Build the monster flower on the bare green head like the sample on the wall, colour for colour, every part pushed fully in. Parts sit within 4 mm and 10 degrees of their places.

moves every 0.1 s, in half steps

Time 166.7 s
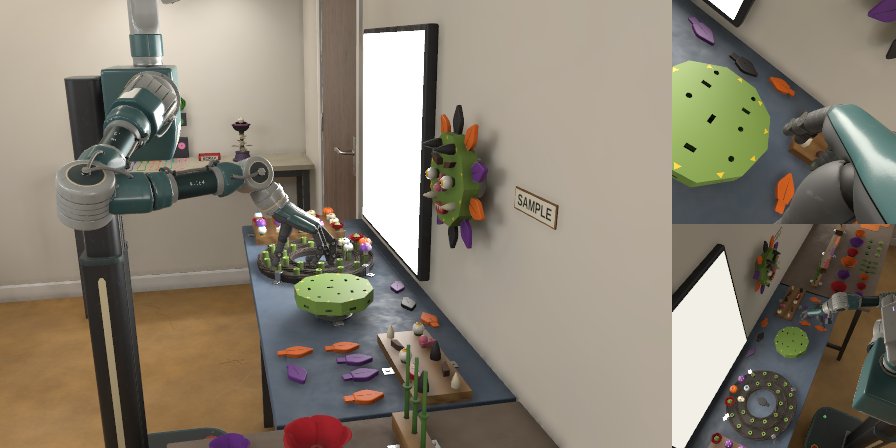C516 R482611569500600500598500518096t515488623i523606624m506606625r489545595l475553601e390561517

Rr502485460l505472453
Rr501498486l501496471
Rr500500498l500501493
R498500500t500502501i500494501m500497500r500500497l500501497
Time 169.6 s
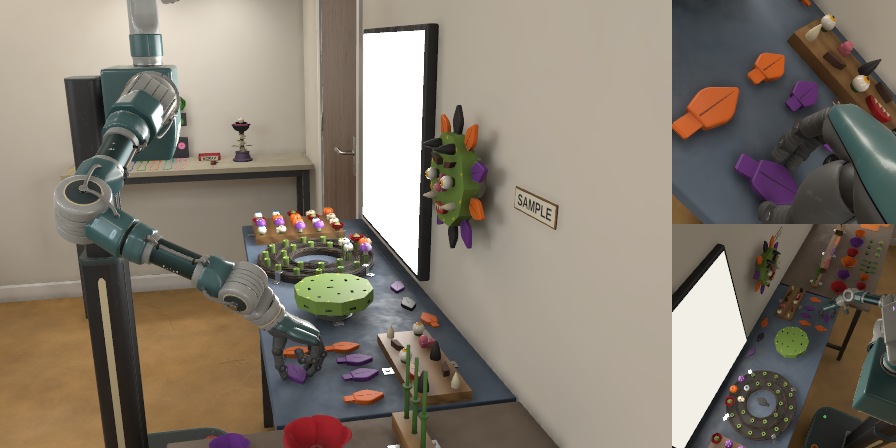C516 R481651520499600500591501542034t515521625i524570625m506570625r490540566l478539559e386569521

R500478502t501514497i499494499m500494498
R502460504m500494498r500500497
R506446512t501514497i499492499m500492498r500500497l501501497
R520436530500498500500r500500497
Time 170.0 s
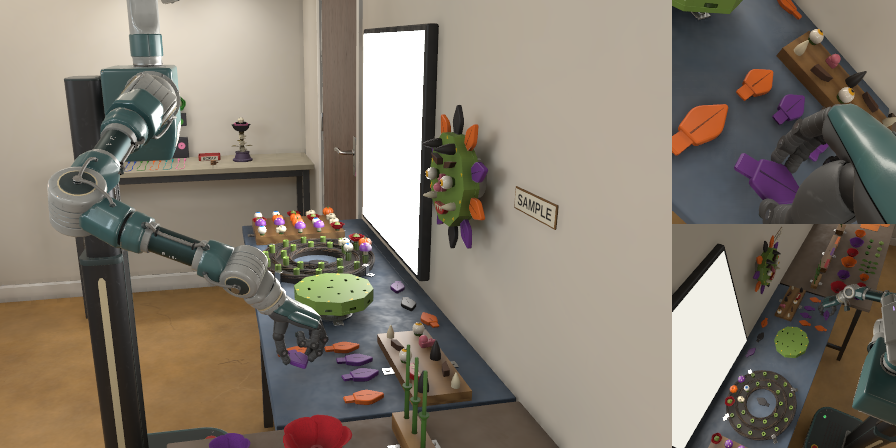C516 R482642522500600500591500542032t515522624i523569626m506569625r490540562l479540555e385565519

R536434548r500500497e526464480
R556440570500496500500r500500497l500500498e552460478
R568454588500494500500e570464482
R570472590e580474490
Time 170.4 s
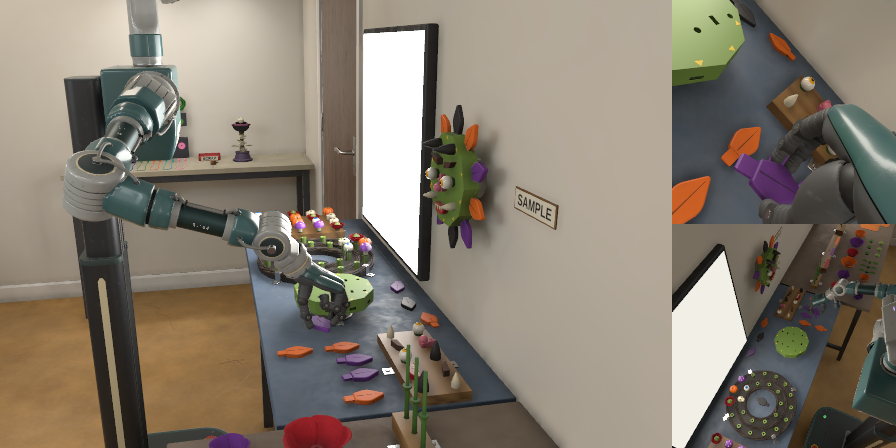C516 R494630537500600500589500545032t515522624i523569626m506569625r491540559l479540553e395557515

R562488582500496500500r500501498l500501498e578486498
R556502574e566516510
R552516566500498500500e546570532
R548528566502496500500r499501499l500501499e538596546
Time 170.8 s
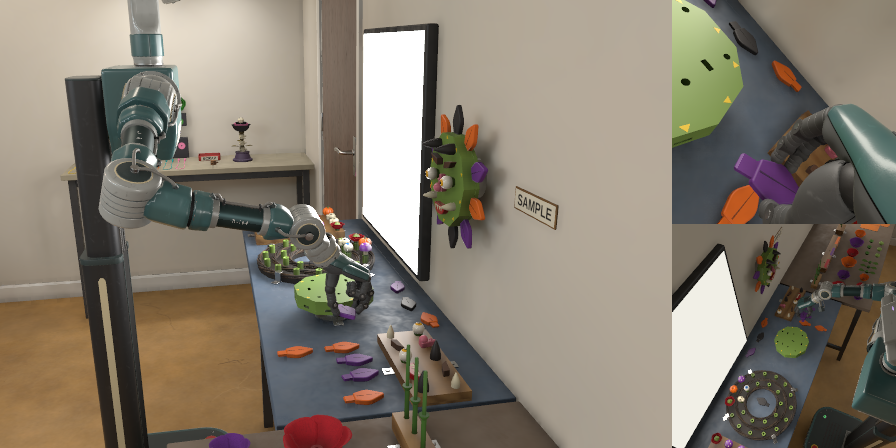C516 R506632552499600500588501547032t515522624i523569626m506569625r491541557l479541551e409561517

R546534566502496498500
R544538560500496498500
R530530542r500502499
R512514520
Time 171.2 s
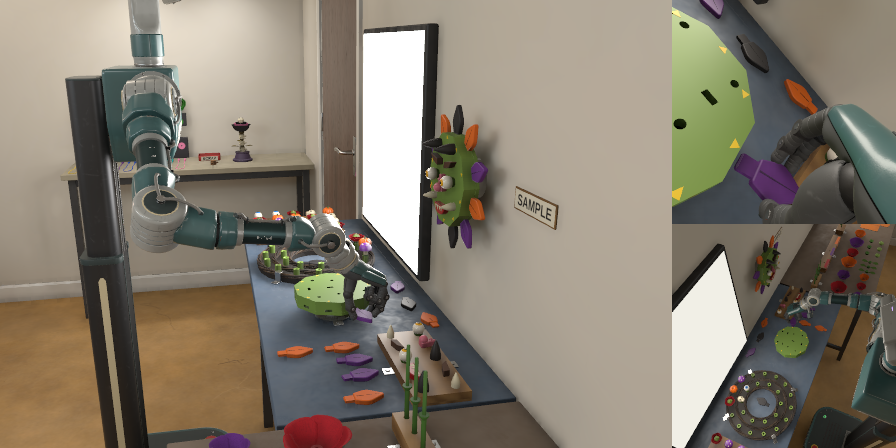C516 R515640563499600500587501549032t515522624i523569626m506569625r490542556l478542551e417575527

hold
hold
hold
hold
R498496502
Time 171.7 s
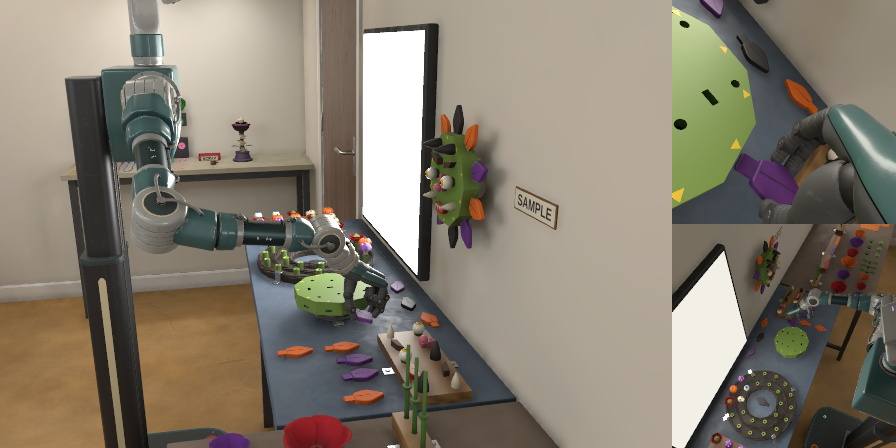C516 R515640563499600500587501549032t515522624i523569626m506569625r490543556l478542551e417576527

hold
R498496500
hold
hold
hold
